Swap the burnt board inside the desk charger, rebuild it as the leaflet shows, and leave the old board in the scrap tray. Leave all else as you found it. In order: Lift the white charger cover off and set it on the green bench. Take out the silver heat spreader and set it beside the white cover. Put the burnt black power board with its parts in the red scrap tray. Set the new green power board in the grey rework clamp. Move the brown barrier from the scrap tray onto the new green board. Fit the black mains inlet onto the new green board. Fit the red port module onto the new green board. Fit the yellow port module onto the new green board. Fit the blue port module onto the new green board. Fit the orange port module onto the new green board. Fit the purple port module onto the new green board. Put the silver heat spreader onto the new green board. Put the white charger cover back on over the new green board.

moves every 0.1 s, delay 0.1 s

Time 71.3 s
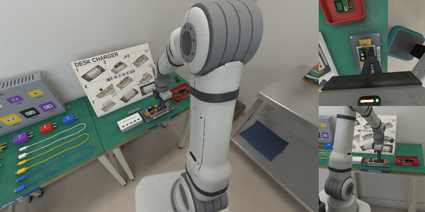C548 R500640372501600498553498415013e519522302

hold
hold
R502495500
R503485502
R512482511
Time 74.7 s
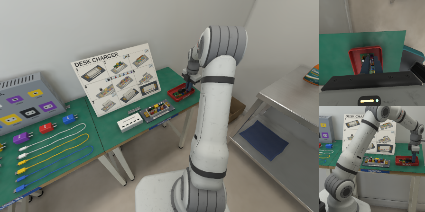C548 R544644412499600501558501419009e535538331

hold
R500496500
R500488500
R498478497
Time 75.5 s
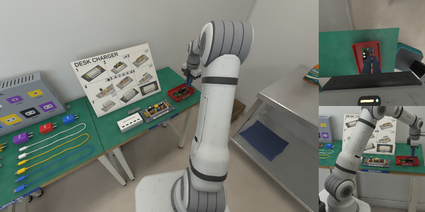C548 R541633409499600501557501418006e533533324

R462497462500501500500
R462500462499502500500
R462500462499502501500
R461500462500502501500
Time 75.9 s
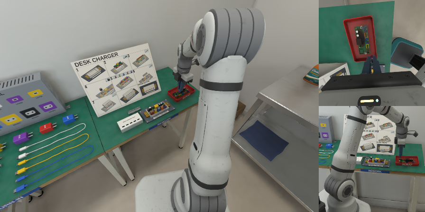C548 R526630394500600501556501417006e527526312

R462500462
R465504466499501500500
R472510473
R482515482
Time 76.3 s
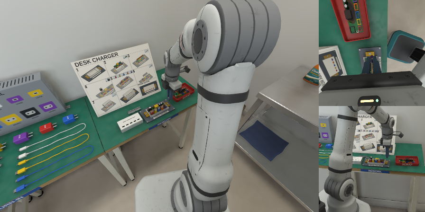C548 R510631379500600501554501416006e523521301

R492516492500500501500
R498513499
R500508501
hold
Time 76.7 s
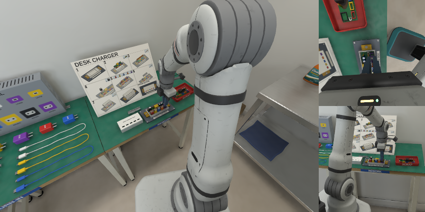C548 R505637374499600501553501415006e521521301

hold
R500500500
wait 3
R500502500499501499500
R500504500498501498500
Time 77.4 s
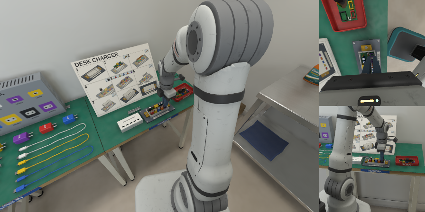C548 R505638374499600501553501415006e521522301

R500505501
R500505500499500500500
R500505500
R499505500
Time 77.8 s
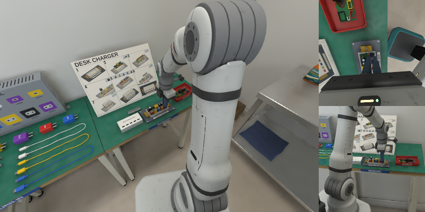C548 R505640375501600499553499415006e520522303

R499503500
hold
hold
R499503499500500500513
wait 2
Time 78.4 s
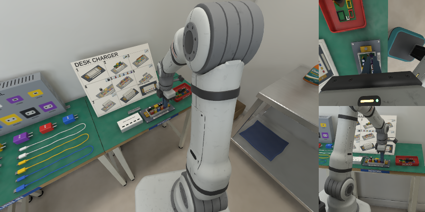C548 R505640375501600499553499415006e520523304

hold
hold
hold
R499494501
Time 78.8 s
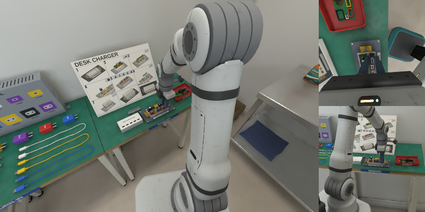C548 R505641374501600499553499415019e520523304

R496485501
R483481500
R465487498
R450495498
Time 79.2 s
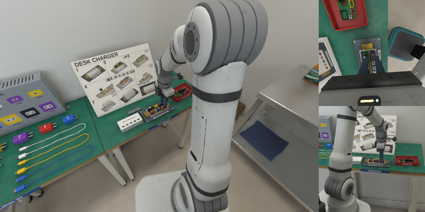C548 R502636375501600499553499415019e519522302

R443500499501500501500
R441502499
R441502498501499501500
R447508498
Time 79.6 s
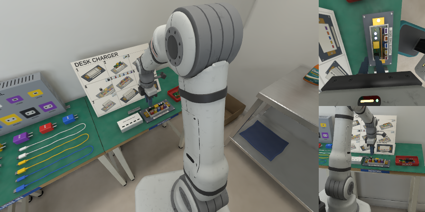C548 R479635374500600500553500415019e511524304

R456517499501500501500
R471521500
R486519500
R496512500
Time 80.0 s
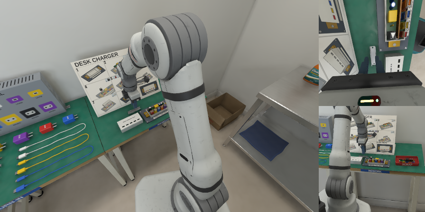C548 R461641373500600501553501415019e502528308

R500506500
hold
hold
hold
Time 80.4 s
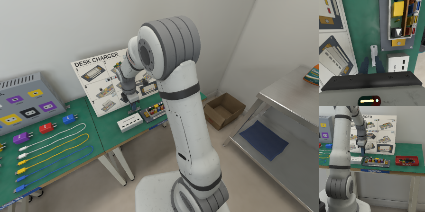C548 R460645373500600501553501415019e500529310

hold
R500500500500500500490
hold
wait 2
R500502500
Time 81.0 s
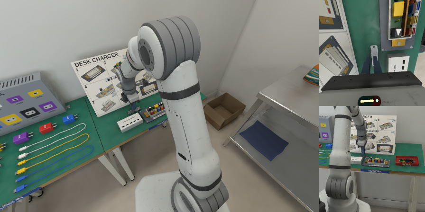C548 R460645374500600501553501415008e501529310

R500506500
R500509500
R500508500
R500505500
